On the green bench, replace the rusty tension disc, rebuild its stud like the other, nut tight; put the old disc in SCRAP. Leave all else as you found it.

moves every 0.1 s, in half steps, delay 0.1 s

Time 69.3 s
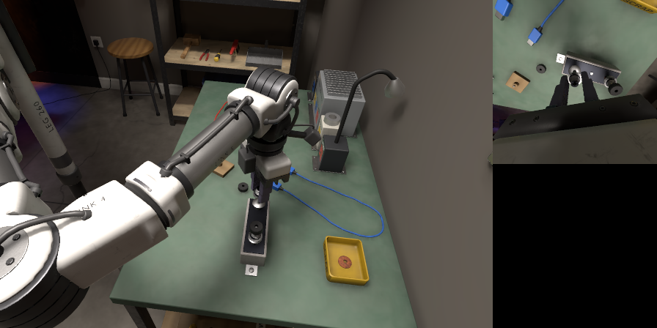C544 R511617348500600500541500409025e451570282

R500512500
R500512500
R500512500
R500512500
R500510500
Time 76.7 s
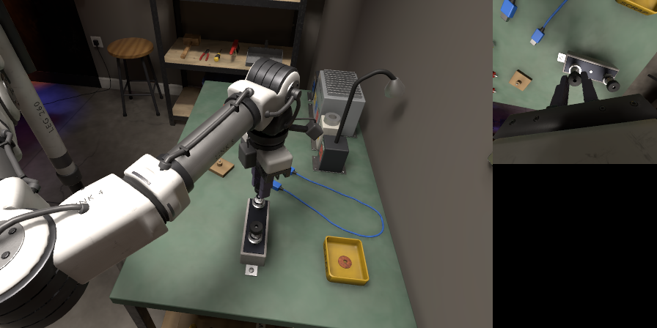C544 R511614348500600500541500409024e451568283

R498506498
R500508500
R500510500
R500512500
R500510500
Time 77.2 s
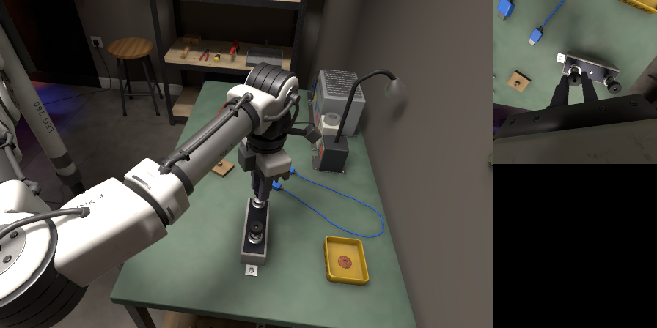C544 R511616348500600500541500409024e451569282

R500506500
R500500500
hold
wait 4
R500500500500534500500
R500500500500572500500
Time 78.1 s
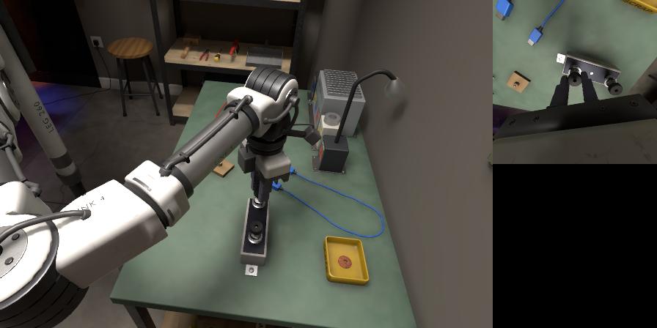C544 R511616348500600500538500408024e451570282

R500500500500594500500e500496500
R500500500500602500500
R500500500500606500500
R500500498500608500500e500498500
R500500498500608500500
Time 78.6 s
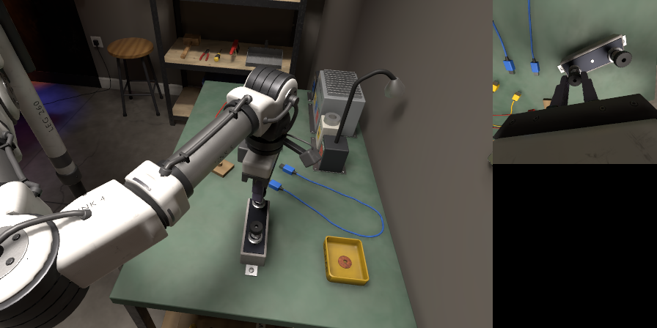C544 R511616348500600500451500413024e451570282

R500500498500608500500e500498500
R500500498502608500500e500494500
R500500498502608500500
R500500498500608500500
R500500498500608500500e500496500
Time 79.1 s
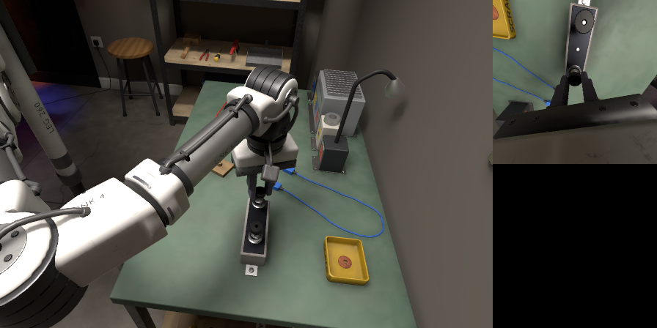C544 R511617348500600500401500483024e451569282

R500500498500608500500
R500500498500608500500
R500500498502608500500e498500498
R500500498502608500500
R500500498500608500500e500494498
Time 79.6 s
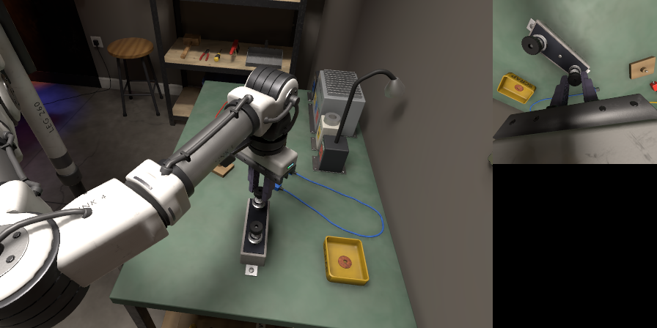C544 R511617348500600500432500574024e451569282

R500500498500608500500
R498500498500608500500e500496500
R498500498500608500500
R498500500502606500500e500496498
R500500500502606502500
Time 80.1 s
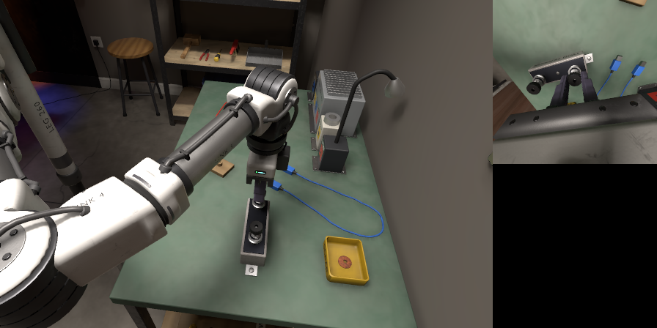C544 R511617348501600499525501597024e451568282

R500500500502608500500e500498498
R500500500502608500500
R500500500502608500500e500498498
R500500500502606500500
R500500500502598500500
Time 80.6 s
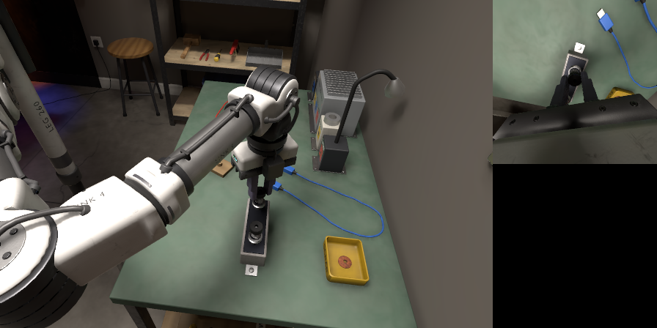C544 R511617348500600499595500532024e451568282

R500500500502586500500
R500500500502552498500
R500500500500518498500
hold
hold
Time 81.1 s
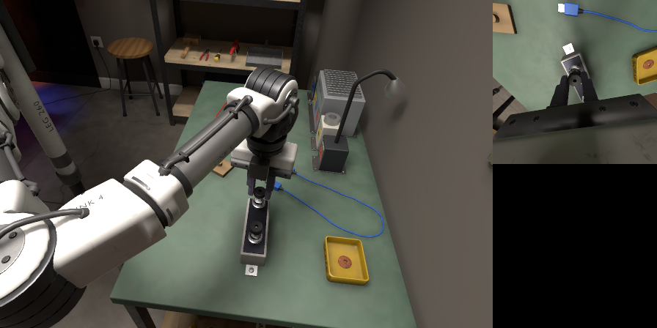C544 R511617348500600500596500473024e450569282

R500500500500500500510
R500500500500492500507
R500500500500464500500e500488498
R500500500498432500500
R500500500498408498500
R500502500500394500500e500502498
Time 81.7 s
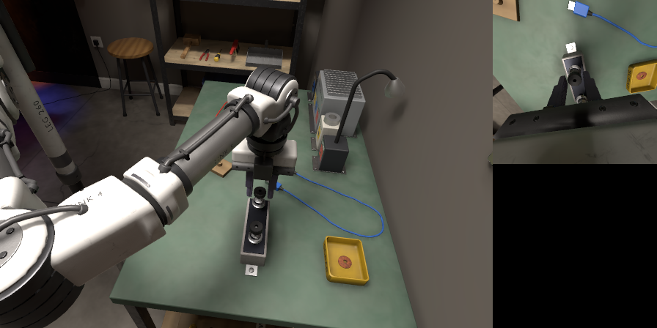C544 R511617348500600500600500498031e451567282

R500500498500390500500
R500500500500390500500e502500500
R500500500500390500500
R500500500498390500500e500500498
R500500500498390500500
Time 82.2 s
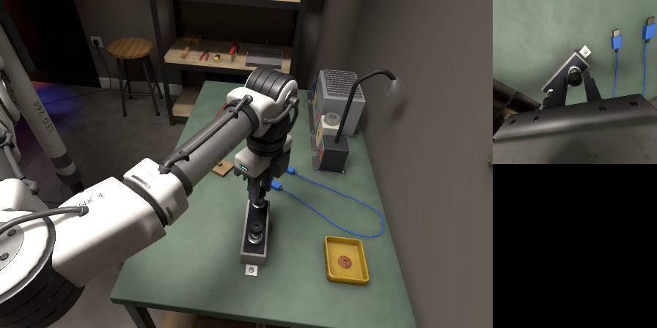C544 R511617348500600500556500583031e450568282

R500500500500388500500e500498498
R500500500500390500500
R500500500500390500500
R500500502500390500500e500500498
R500500500500390498500
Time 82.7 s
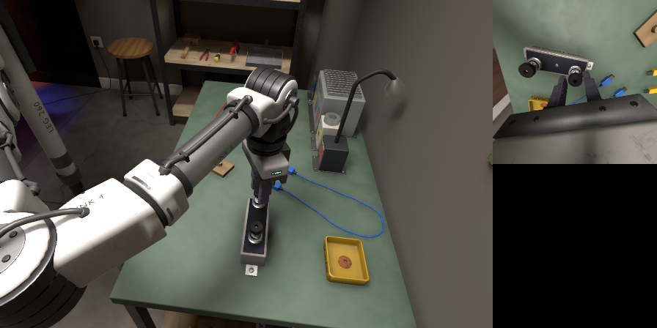C544 R511617348500600500449500586031e451569282

R500498500498390498500
R500500500498390500500e502498502
R500500500500390500500
R500500500500388500500
R500500500500388500500e500504500
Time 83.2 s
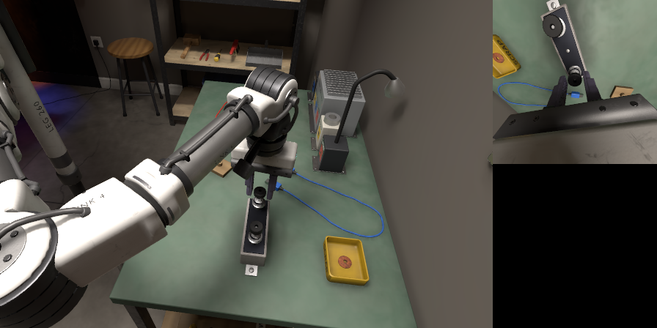C544 R511617348500600500401500512031e451569282

R500500500500390500500
R500500500498390500500e502496502
R500500500498390498500
R500500500500390498500e500496500
R500500500500390500500
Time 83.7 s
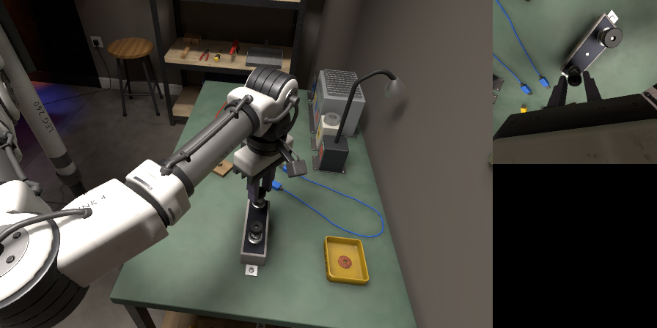C544 R511617348500600499438500422031e451570282

R500500500500390500500
R500498500500390500500e500498500
R500500498500398500500
R500500500500414500500
R500502500500448500500
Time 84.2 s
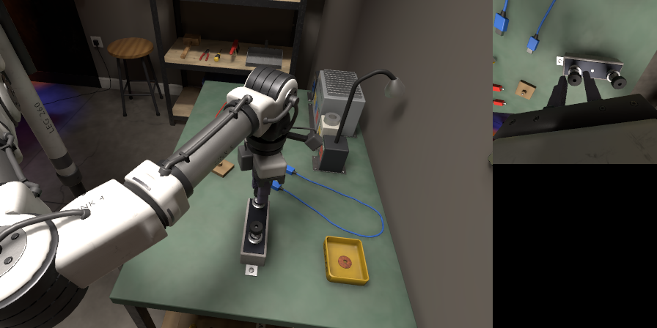C544 R511617348500600500532500405031e451570282

R500500500500480500500
R500500500
hold
R500500500500502500481
hold
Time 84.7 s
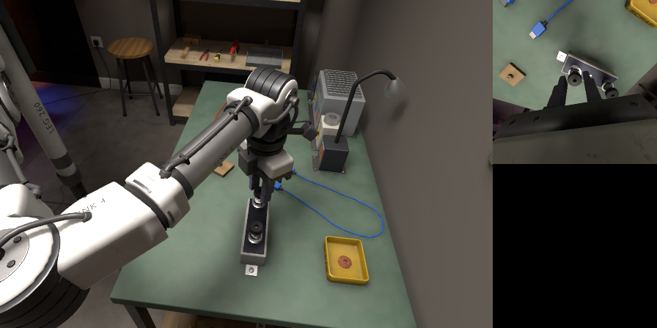C544 R511617348500600500553500415031e451571282

R500500500500508500500
R500500500500536500500e500492500
R500500500500570500500
R500500500500594500500
R500500500500604500500e500500500
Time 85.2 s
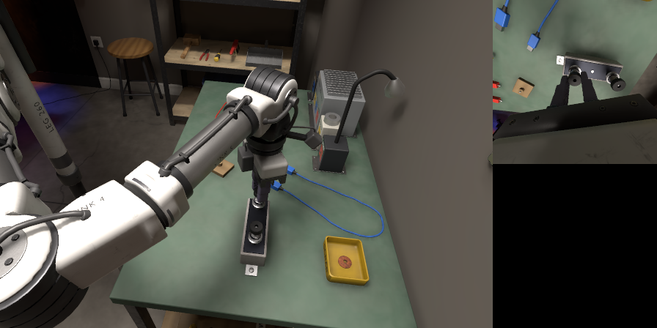C544 R511617348500600500520500402023e451570282

R500500500500608500500
R500500500500610500500
R500500500500612502500e502494502
R500500500500612500500
R500502500500610500500e497492496
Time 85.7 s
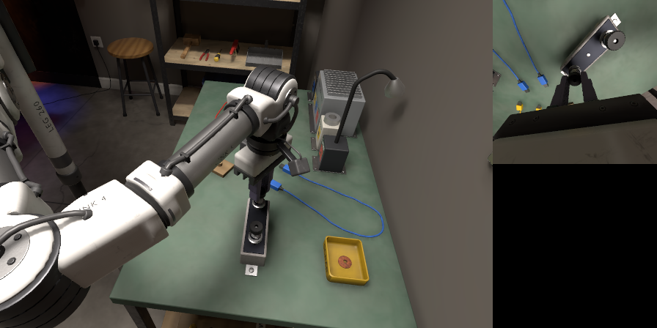C544 R511617348500600499428500431023e451570282

R500502500502610500500
R500500498502610500500
R500500498502610500500e498500498
R500500498502612500500
R500500498500612500500e500496500
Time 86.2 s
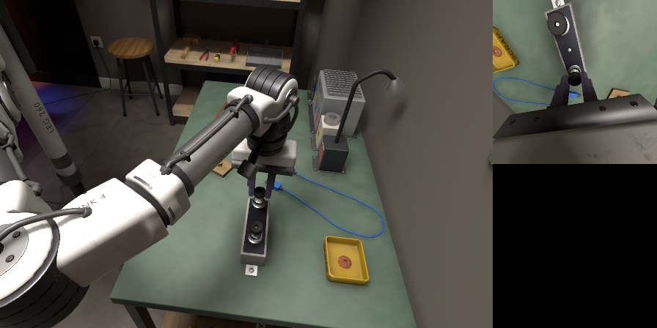C544 R511617348500600500406500535023e451569282

R500502498500610500500
R500502498502610500500e497496496
R498500498502612500500
R498500498500612500500
R498500500500610502500e502498502
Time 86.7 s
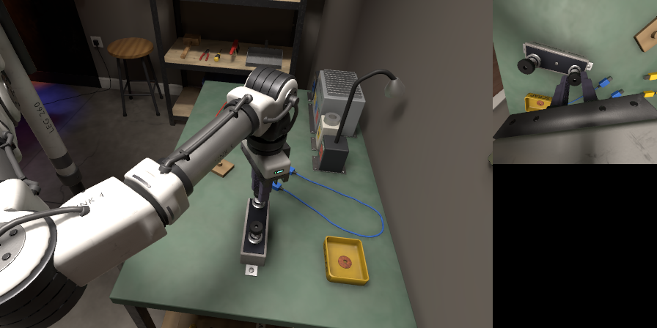C544 R511617348500600500471501596023e451568282

R498500500502610500500
R498502500502610500500e500496498
R498502500502610502500
R498502500502610500500
R498502500502612500500e500500498
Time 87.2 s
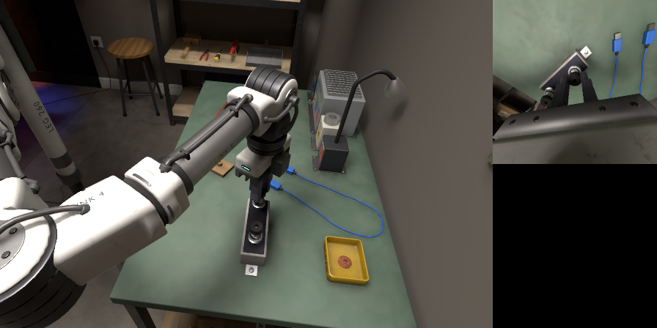C544 R511617348500600499566500575023e451568282

R498502500502612500500
R498500500502608500500e499498496
R500502500502600500500
R500502500502588500500e500498498
R500500500502554500500
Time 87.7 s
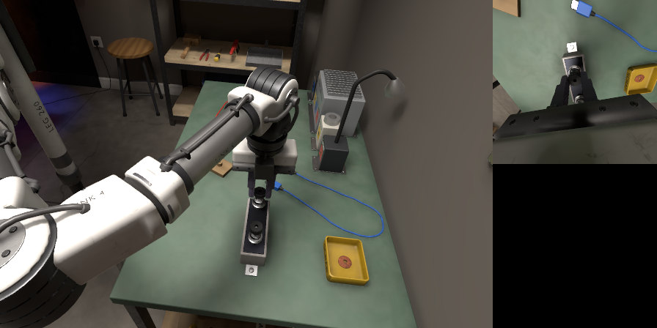C544 R511617348500600499598500480023e451567282

R500500500502520500500
hold
hold
R500500500500498500510
R500500500500492500508
R500500500502462500500
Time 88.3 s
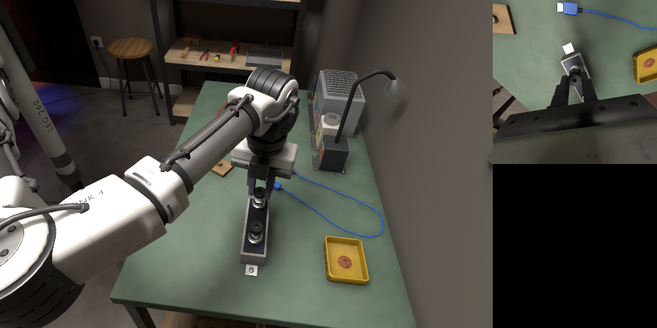C544 R511617348500600499596500472023e451567282

R500500500500430500500e500502498
R500500500500408500500
R500500502500396500500e502502500
R500502500500390500500
R500500500500388500500e499500496
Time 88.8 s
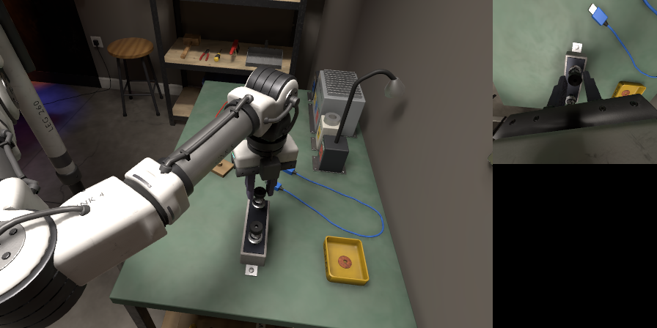C544 R511617348500600500594500535031e451568282

R500500500500390500500
R500500500500390500500e502498500
R500500500500390500500
R500500500500390500500
R500500500500388500500e500498498
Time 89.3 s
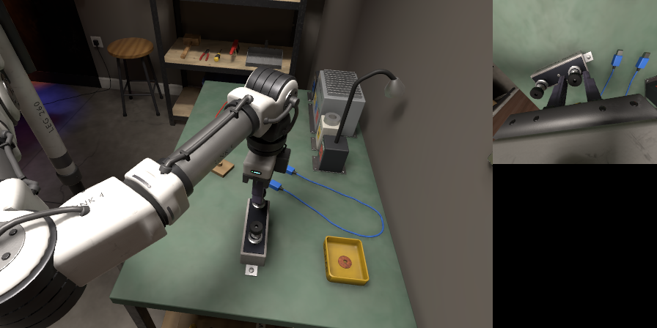C544 R511617348500600500509500600031e451569282

R500500500500388500500
R500500500500390498500
R500500500500390498500e500500500
R500500500498390500500
R500500500498390500500
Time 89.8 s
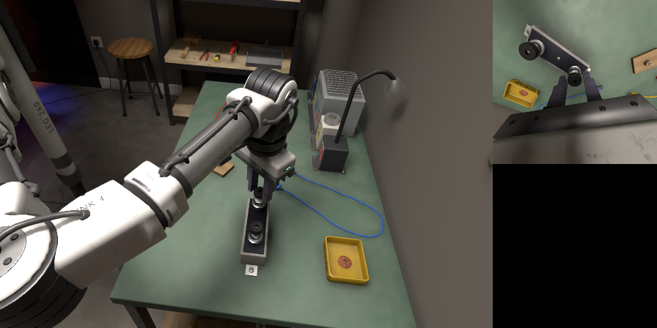C544 R511617348500600500426500567031e450569282

R500500500500388500500e500502500
R500500500500388500500
R500500500500390500500e500500500
R500500500500390500500
R500500500500390498500e498498498
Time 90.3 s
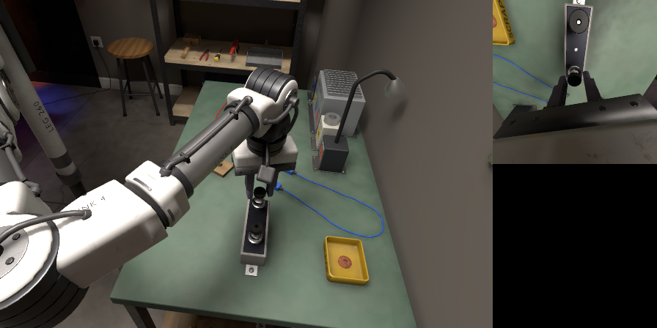C544 R511617348500600500404500471031e451570282

R500500500500390498500
R500500500498390500500
R500500500498388500500e502502502
R500500500500388500500e500498500
R500500500500390500500
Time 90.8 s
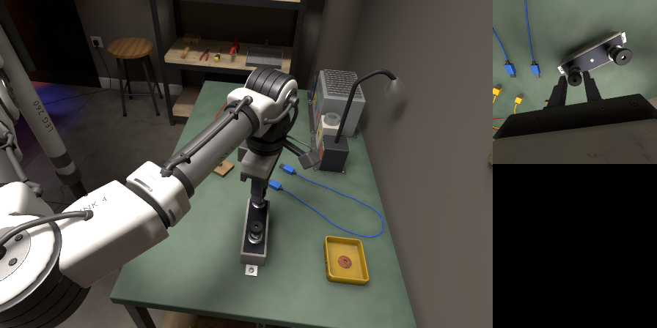C544 R511617348500600499485499401031e451570282

R500500500500400500500e500498500
R500500500500414500500
R500500500500446500500
R500500500
hold
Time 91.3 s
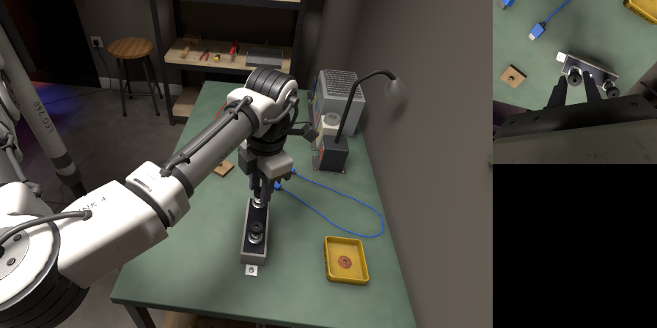C544 R511617348500600500554500416031e451570282

hold
R500500500500502500481
R500500500500508500500
R500500500500538500500
R500500500500570500500e500498500
R500500500500592500500
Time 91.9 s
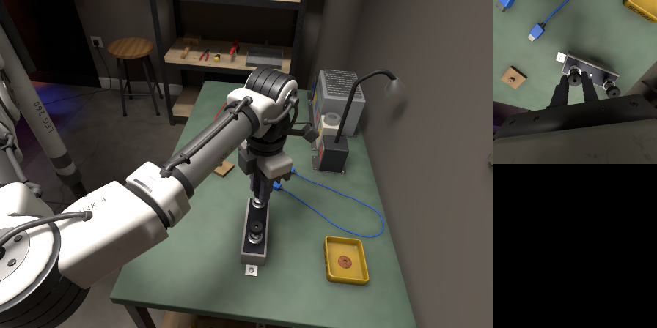C544 R511617348500600500543500410024e451570282

R500500500502604500500e500494500
R500500500502610500500
R500500500502610500500
R500500500502610500500e498498498
R500500500502612500500
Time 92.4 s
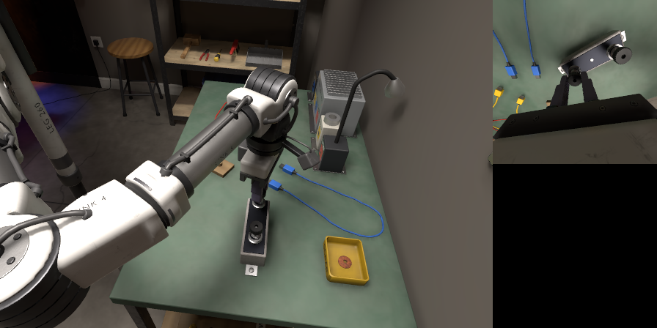C544 R511617348500600499444500417024e451570282

R500500500502612500500e500498500
R500500500502610500500
R500500500502610500500e498500498
R500500500502612500500
R500500500502612500500e498500498
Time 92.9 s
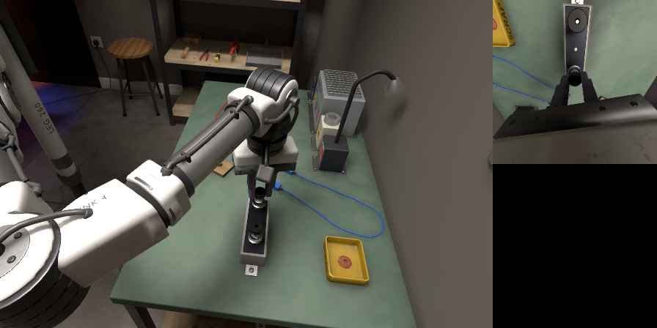C544 R511617348500600500400500494024e451569283

R500500500500610500500
R500500500500610500500
R500500500500610500500e497494496
R498500500500610500500
R498500500500612500500
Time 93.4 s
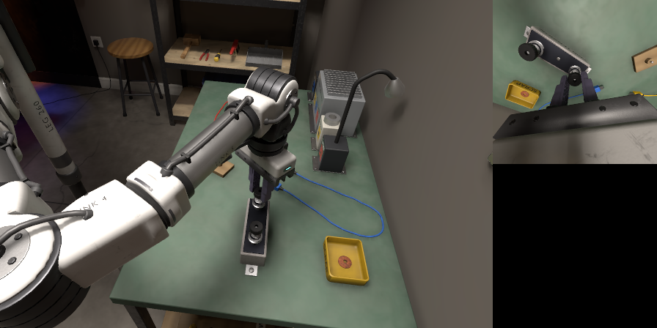C544 R511617348500600500452500587024e451569282

R498500500502612500500e498498498
R498500500502610500500
R498500500502610500500
R498500500502610500500e500496498
R498500500502610500500
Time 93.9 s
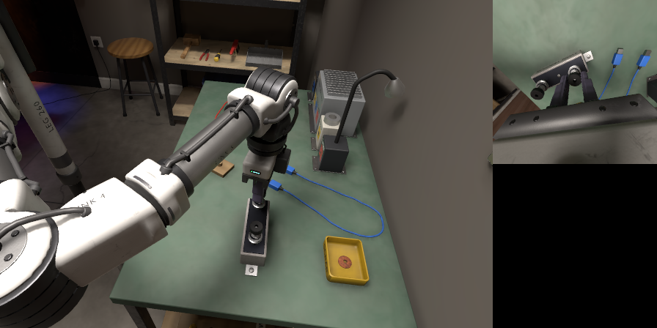C544 R511617348500600499541501591024e451569282

R498500500502610500500
R498500500502612500500e497502496
R498500500502610500500
R500500500502602500500e500498498
R500500502502588500500
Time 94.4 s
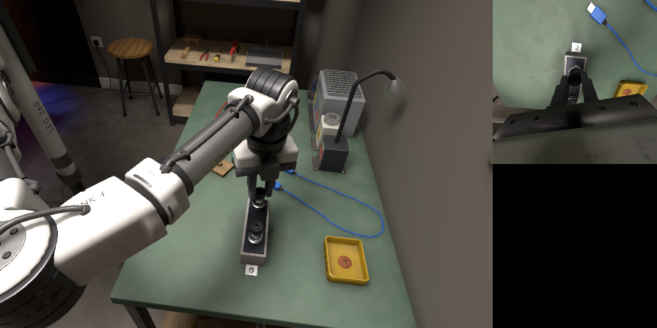C544 R511617348500600499599500513024e451568282

R500500500502552500500
R500500500500518500500
hold
hold
R500500500500500500510
R500500500500492500507
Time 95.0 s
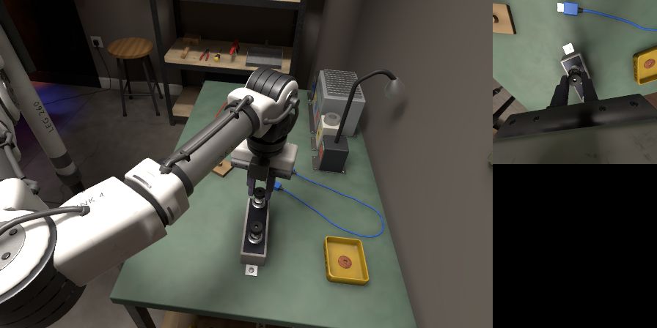C544 R511617348500600500596500472024e451568282

R500500500500462500500e502498498
R500500500500430500500
R500500500500408500500e502498498
R500500500500396500500
R500500500500390498500e500500500
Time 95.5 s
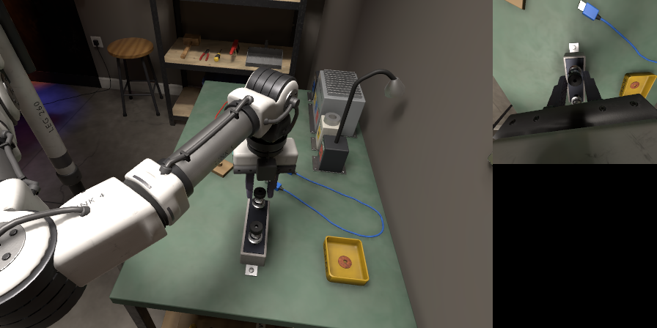C544 R511617348500600500599500517031e451568282

R500500500500390500500
R500500500500390500500e502498500
R500500500500390500500
R500500500500390498500
R500500500500390500500e500500498
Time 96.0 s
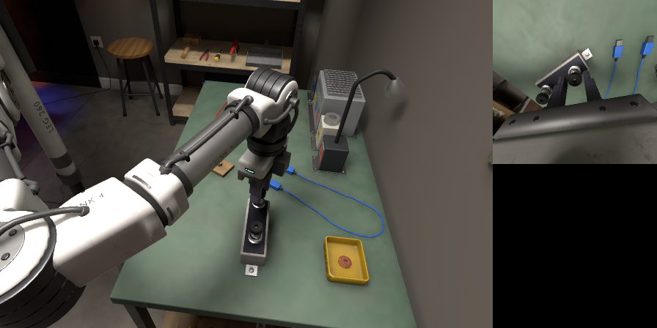C544 R511617348500600500538500592031e451568282

R500500500498388500500
R500500500498388500500
R500500500500390500500e500502500
R500500500500390500500
R500500500500390498500e498498498
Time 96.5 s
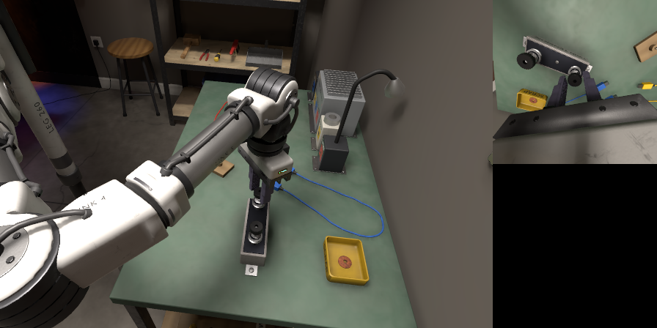C544 R511617348500600500433500574031e451569282

R500500502500390498500
R500500500500390500500
R500500500500388500500e500500500
R500500500500390500500
R500500500498390498500e500496500
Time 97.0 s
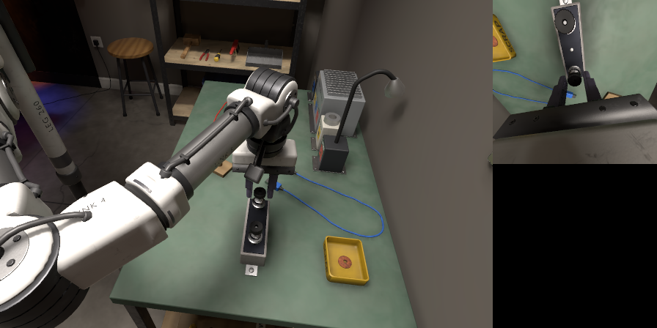C544 R511617348500600500402500481031e451570282

R500500500498390498500
R500500500500390500500
R500500500500390500500e500500500
R500500500500388500500
R500500500500388500500e500500500
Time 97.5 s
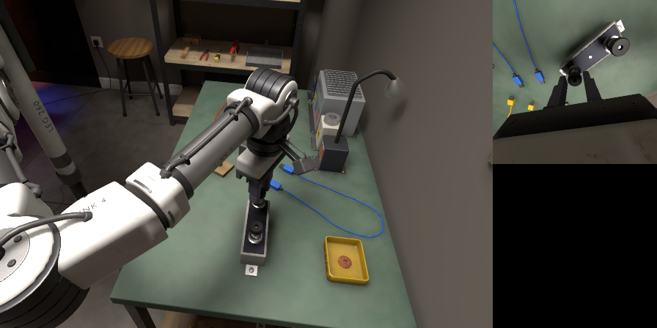C544 R511617348500600500455500411031e451570282

R500500500500392500500
R500500500500400498500e498498498
R500500500500412498500
R500500500500446500500
hold
